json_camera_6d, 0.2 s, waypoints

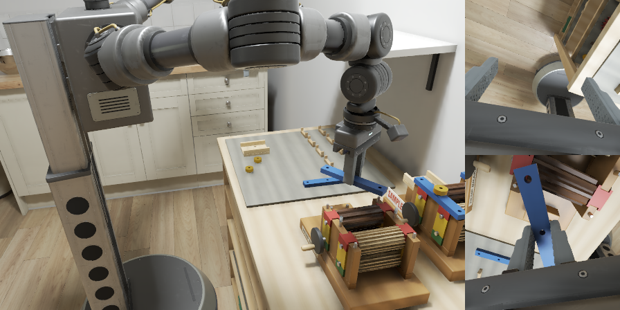R 258 45 750, 4 88 47, -71 36 -61, 22. L 36 -351 1443, 5 89 46, 32 42 -85, 110. Base. Camera 575, -5 -89 -46
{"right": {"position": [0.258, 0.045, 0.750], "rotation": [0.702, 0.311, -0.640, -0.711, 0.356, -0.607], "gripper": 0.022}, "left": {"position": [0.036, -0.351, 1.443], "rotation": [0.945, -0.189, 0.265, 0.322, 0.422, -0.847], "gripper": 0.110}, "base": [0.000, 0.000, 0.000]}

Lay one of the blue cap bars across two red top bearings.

{"right": {"position": [0.341, 0.077, 0.690], "rotation": [0.179, 0.447, -0.876, -0.983, 0.125, -0.137], "gripper": 0.000}, "left": {"position": [0.036, -0.351, 1.444], "rotation": [0.945, -0.189, 0.266, 0.322, 0.422, -0.847], "gripper": 0.110}, "base": [0.000, 0.000, 0.000]}
